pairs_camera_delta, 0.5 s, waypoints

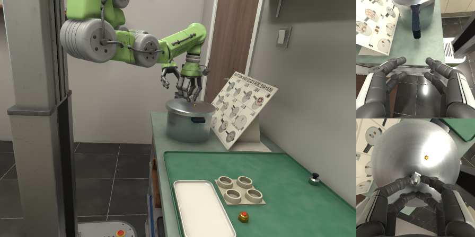R 45 -91 1005, -10 94 33, -72 16 -68, 18, tips 18 -17 146, 18 17 146, -18 6 142, -18 -6 142. L -31 -193 1320, 16 93 -34, -98 11 -18, 40, tips 18 28 147, 18 -28 147, -18 -28 146, -18 28 146. Base. Camera 409, 10 -94 -33

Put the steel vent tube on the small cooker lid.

R: position x=+8 y=-1 z=+3 rotation rx=-2.8 ry=+25.7 rz=+9.0 grip=-15 thumb thumb_x=+0 thumb_y=+13 thumb_z=-6 index index_x=+0 index_y=-16 index_z=-6 middle middle_x=+0 middle_y=-6 middle_z=-2 ring ring_x=+0 ring_y=+6 ring_z=-2 | L: position x=+0 y=+0 z=+0 grip=-1 index index_x=+0 index_y=+0 index_z=+0 middle middle_x=+0 middle_y=+0 middle_z=+0 ring ring_x=+0 ring_y=+0 ring_z=+0 | base forward=+0 left=+0 turn_left=+0.0
